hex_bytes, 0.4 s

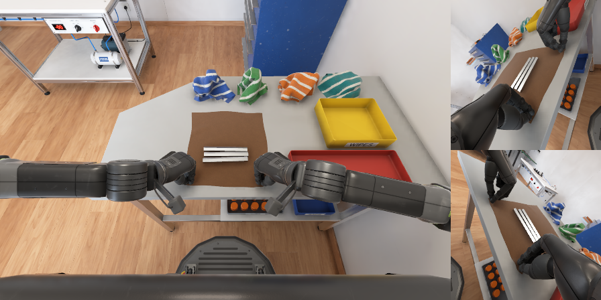R 107 538 233, -2 100 3, -58 -4 81, 0, tips 15 40 126, 25 49 125, 6 48 126, -10 40 66, -21 39 60. L -110 540 235, 2 100 3, -57 3 -82, 0, tips 15 -44 124, 25 -47 125, 4 -46 125, -10 -40 65, -21 -39 59. Base. Head 0 55. Camera 555, 0 85 53, 100 0 0

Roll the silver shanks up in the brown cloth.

7FC804803800800800FEB83798B71E7B77367977E372F77C8017FC7D77FF8007DB7FD7FD802800800800FFF8117987B67E383F7E47F882C7DE8018007DF8037FF7DC800800800800800
